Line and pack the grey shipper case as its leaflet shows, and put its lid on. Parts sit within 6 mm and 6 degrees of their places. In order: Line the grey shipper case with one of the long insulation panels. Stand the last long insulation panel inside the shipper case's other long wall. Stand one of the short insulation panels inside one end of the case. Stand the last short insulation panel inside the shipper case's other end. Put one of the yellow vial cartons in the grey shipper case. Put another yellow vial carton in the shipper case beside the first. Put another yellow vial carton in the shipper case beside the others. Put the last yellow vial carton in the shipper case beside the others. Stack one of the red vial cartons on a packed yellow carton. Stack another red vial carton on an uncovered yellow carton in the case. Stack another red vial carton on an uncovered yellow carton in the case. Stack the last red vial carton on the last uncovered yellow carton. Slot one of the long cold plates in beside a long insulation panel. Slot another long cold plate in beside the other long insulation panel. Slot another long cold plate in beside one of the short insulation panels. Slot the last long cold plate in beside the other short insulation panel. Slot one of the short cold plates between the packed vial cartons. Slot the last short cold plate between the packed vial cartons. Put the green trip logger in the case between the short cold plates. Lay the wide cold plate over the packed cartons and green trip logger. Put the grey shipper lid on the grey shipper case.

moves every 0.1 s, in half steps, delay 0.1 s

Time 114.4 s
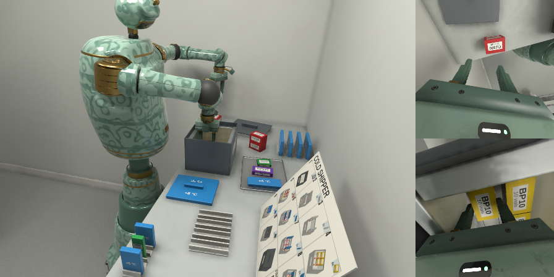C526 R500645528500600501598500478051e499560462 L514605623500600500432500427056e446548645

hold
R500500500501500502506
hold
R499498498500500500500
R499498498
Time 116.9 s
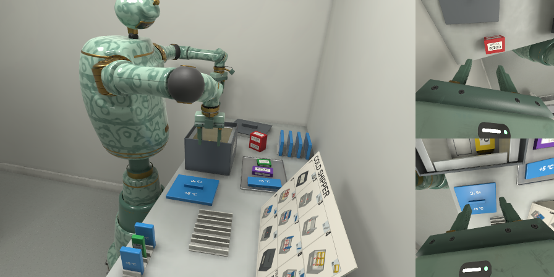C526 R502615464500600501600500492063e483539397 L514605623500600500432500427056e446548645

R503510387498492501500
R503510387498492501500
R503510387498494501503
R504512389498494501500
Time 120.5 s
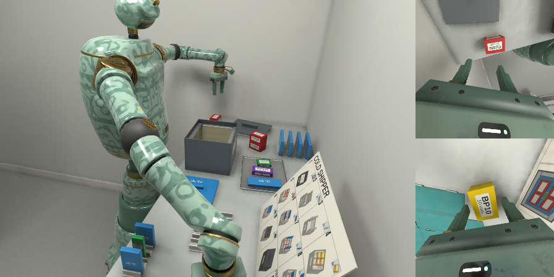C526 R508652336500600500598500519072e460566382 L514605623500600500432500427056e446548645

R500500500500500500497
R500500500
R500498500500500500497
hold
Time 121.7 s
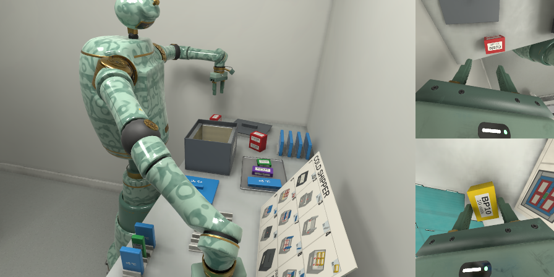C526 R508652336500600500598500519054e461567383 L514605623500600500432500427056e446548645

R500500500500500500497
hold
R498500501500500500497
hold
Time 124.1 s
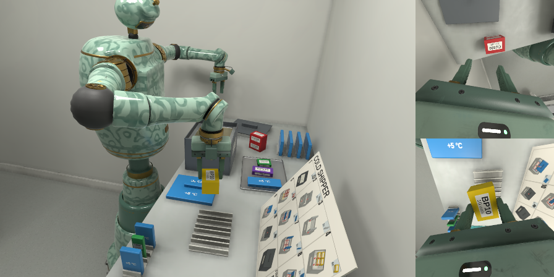C526 R503610414501600500600499500051e445543373 L514605623499600500432500427056e446548645

R492470608500506500500
R492476608500506500500
R493480610503508501500
R493484610503508501500e582470549
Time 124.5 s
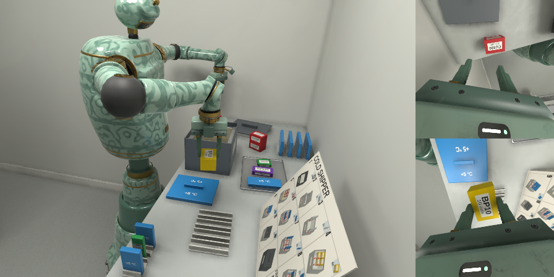C526 R501604437501600499600499495051e460538379 L514605623499600500432500427056e446548645

R494488612500506500500
R494490612500506500500
R491494611503508501500
R491498611503508501500
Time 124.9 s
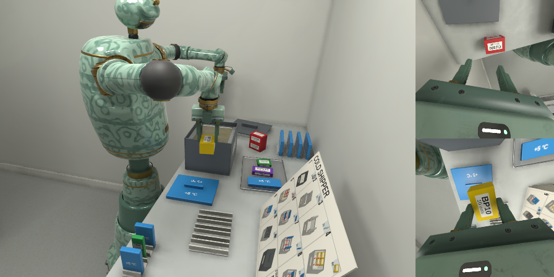C526 R500603460500600499599500490051e478532393 L514605623499600500432500427056e446548645

R493500610502508499500
R492500613502508499500
R492500613500506500500
R492500613500506500500
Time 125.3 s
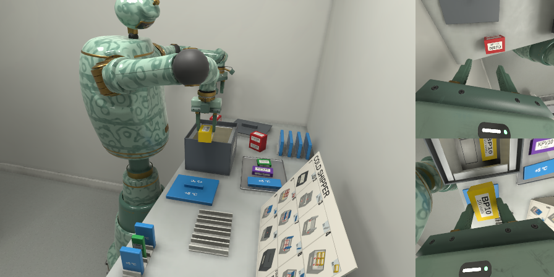C526 R498603483500600499599500485051e492528414 L514605623499600500432500427056e446548645

R495498614502508499500
R493500610503508501500
R494512589503506501500
R497524562
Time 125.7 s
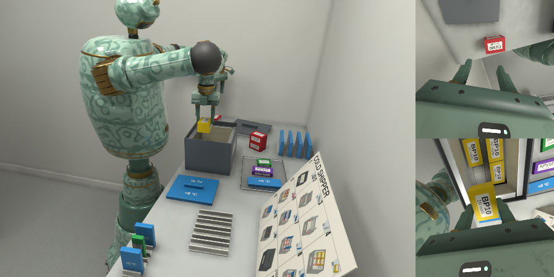C526 R497604505500600499598500479051e499527436 L514605623499600500432500427056e446548645

R500520531
R501508511502500499500
hold
hold
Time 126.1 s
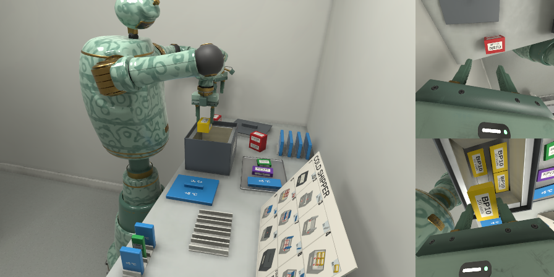C526 R497607509500600500598500479051e500529440 L514605623500600500432500427056e446548645

R499528498
R499558498502500499500
R498578496
R498584496502502499500
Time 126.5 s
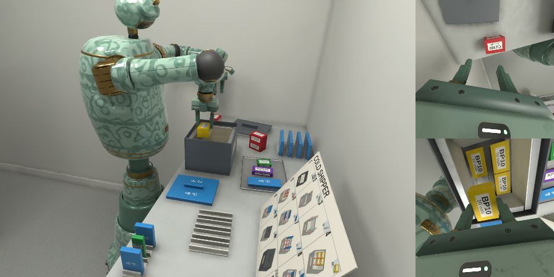C526 R497617509500600500598500479051e501537441 L514605623499600500432500427056e446548645

R496582497
R497576499
R496568500
R496560502
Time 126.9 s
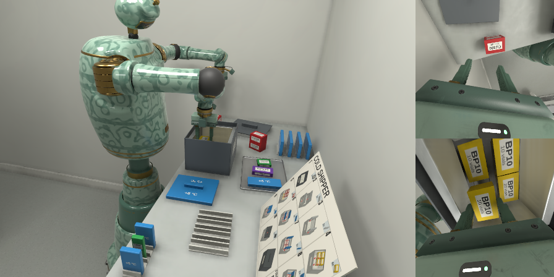C526 R496634508500600501598500478051e501549442 L514605623500600500432500427056e446548645

R496552502
R496544502
R497534504
R499522503
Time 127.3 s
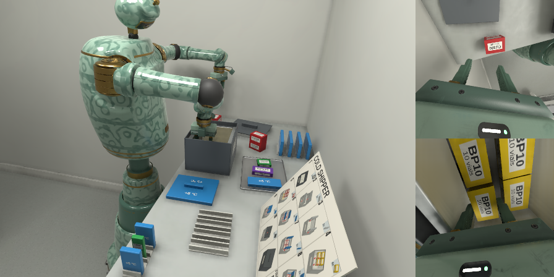C526 R496643509500600501598500478051e501556444 L514605623500600500432500427056e446548645

R498510501
R498502501
hold
hold
R500500500500500500505 L518508473500500500503
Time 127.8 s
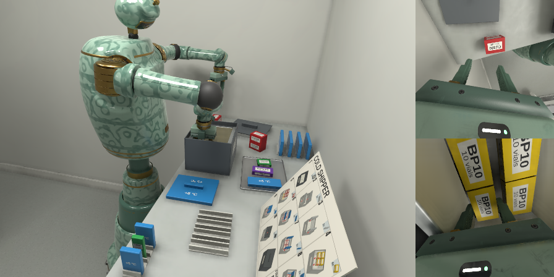C526 R496645509500600501598500478051e501557444 L514605623500600500432500427056e446548645

R500498500 L540516445500500500504
R501488497 L556522424
R501472497 L564524416
R499450498 L563524414
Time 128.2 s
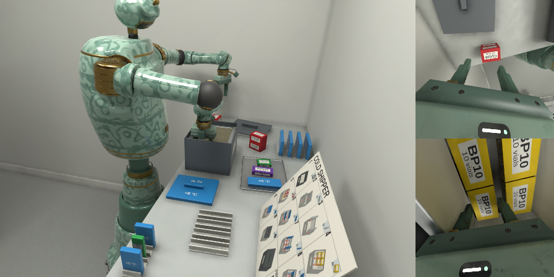C526 R496643509500600501598500478056e501556444 L523609611499600500432499427060e460561639

R498428501 L562524412502502499505
R500408500 L564524411
R501398497 L564526411
R503402483500506500500 L564526411
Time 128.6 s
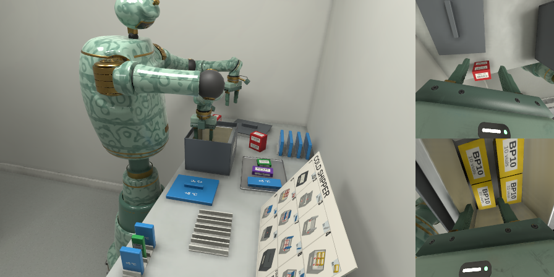C526 R496627509501600501598499478056e501542442 L537614593499600500432500427065e477571627

R505414464500512500500 L564526411499500498504
R510448433500522500500 L563524414
R515474408499530503500e478480408 L563524414
R517488394499536503500 L564526411501502497500
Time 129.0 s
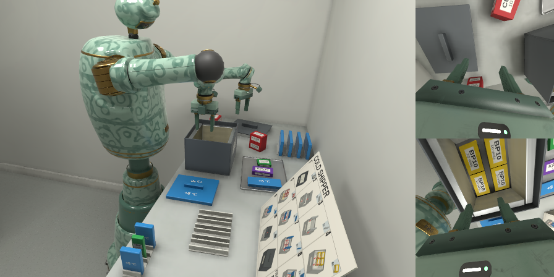C526 R498613499501600501594499467056e498532428 L550620575499600500432499427069e491575609

R518492391498536501500 L565526413501502497504
R518490391500536500500 L564528416
R517490392500536500500 L556536424
R517490392498536501500 L538548446
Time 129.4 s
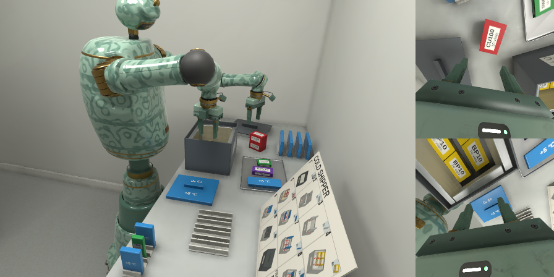C526 R502610477501600502583500444056e488530407 L564626557499600500431499428073e501576587

R517492392498536501500 L522554472
R518490391498538501500 L510538493
R517490392498538501500 L503514501
R517490392498536501500
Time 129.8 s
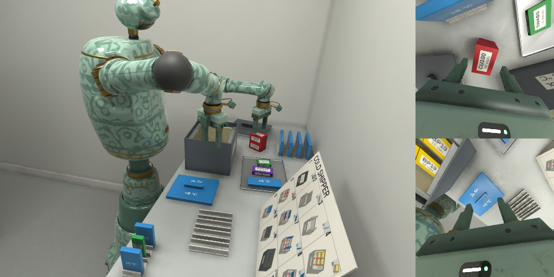C526 R505608454501600501565501424056e474530390 L568634551499600500431500428073e502577580

R518490391498536501500
R519490393498536501500
R518492396498534501500
R515492411498530501500
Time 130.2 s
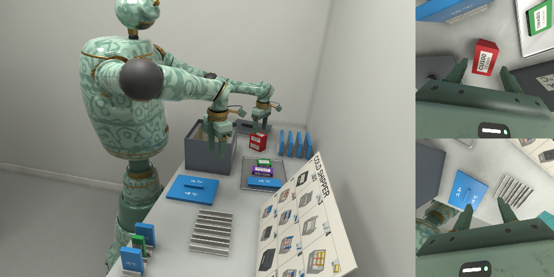C526 R509606432500600501543501410056e460533380 L568634551500600500431500428073e502577580

R512492429497524499500
R506496462497514499500
hold
hold
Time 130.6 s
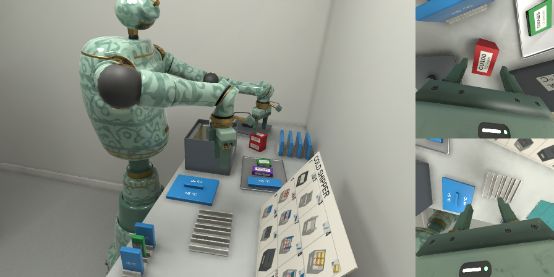C526 R511605420501600501530501405056e455534377 L568634551500600500431500428073e502577580

R500500500
L498502501
L498510501
L498520501
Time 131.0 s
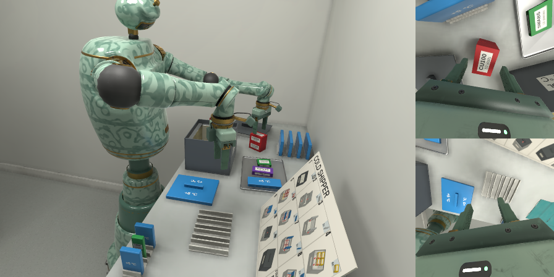C526 R511605420501600500530500405056e455534377 L568635551500600500431500428073e502578580

L501524502
L501524502
L500518500499500498500
L498512501
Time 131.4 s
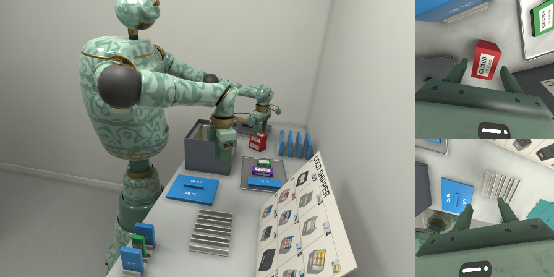C526 R511605420501600500530500405056e455534377 L568640551500600500431500428073e502579579

hold
hold
L500498500500500500497
hold
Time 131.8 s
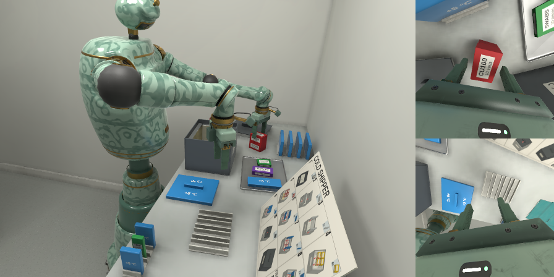C526 R511605420501600500530500405056e455534377 L568641551500600500431500428073e501579579

hold
L498500501500500500497
hold
L500500500500500500497
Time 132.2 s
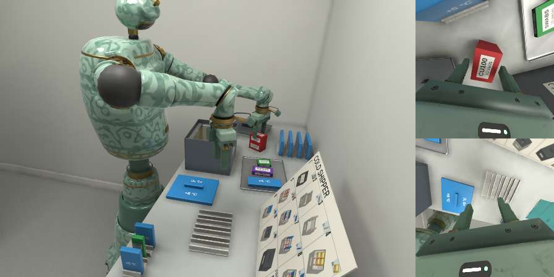C526 R511605420501600500530500405056e455534377 L568641551500600500431500428067e501579579

L500498500
L500498500500500500497
hold
L498498501500500500497
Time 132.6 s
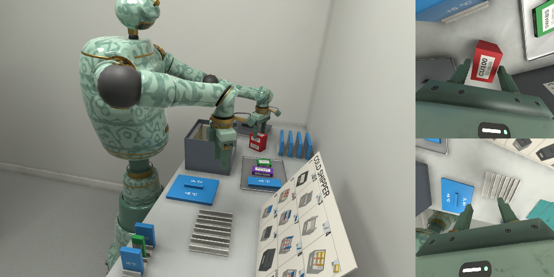C526 R511605420501600500530500405056e455534377 L568641551500600500431500428061e502579579

hold
L498500501500500500497
hold
L499500498500500500497
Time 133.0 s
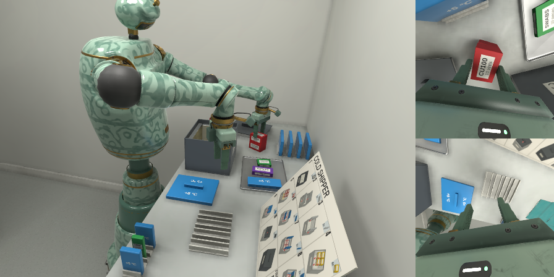C526 R511605420501600500530500405056e455534377 L568641551500600500431500428055e501579579

hold
L500498500500500500497
hold
hold
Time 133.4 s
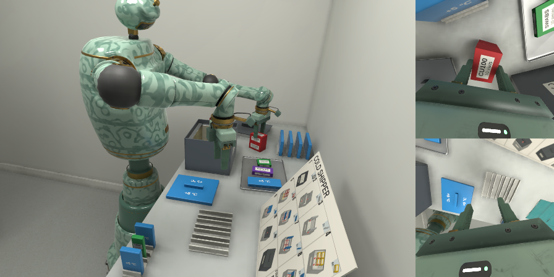C526 R511605420501600500530500405056e455534377 L568641551500600500431500428051e501579578

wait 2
L497472499
L495444498500504500500
R498498501 L482418491500512500500
L464406482500520500500
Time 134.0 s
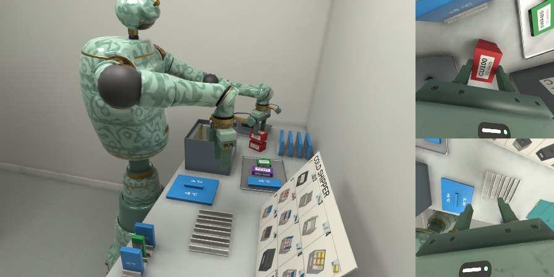C526 R511605420501600500530500405056e455534377 L568634551500600500429500429051e502577582

L447404473500528500500
L436412469500536500500
L430422465501540502500
L429432463501540502500
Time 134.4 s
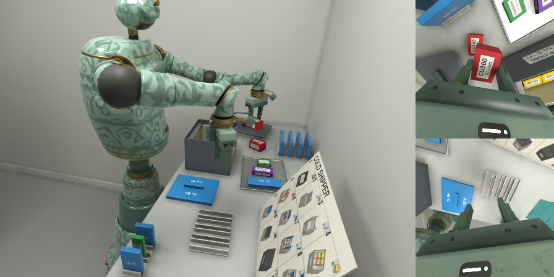C526 R511605420501600500530500405056e455534377 L556614545502600500416501446051e501574591

L429444463499540503500
L429454463499540503500
L429464463501540502500
L429472463501540502500
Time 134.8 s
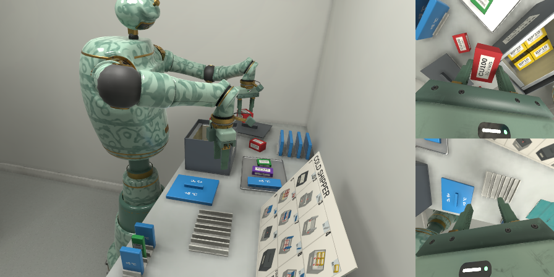C526 R511605420501600500530500405056e455534377 L542603537501600500404501472051e502568594

L427482464499540503500e500496496
L427492464499540503500
L429502463501540502500
L432512464501538502500e505500491
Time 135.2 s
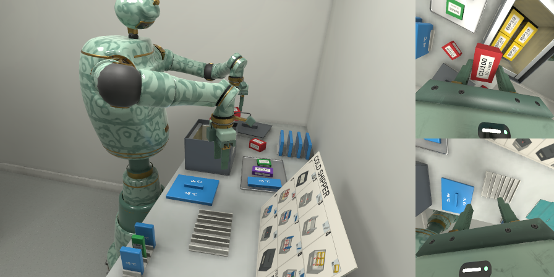C526 R511605420501600500530500405056e455533377 L527601530501600500400501501051e502568593

L446524471499532503500e500510491
L462532481499522503500
L480524490
L492508497
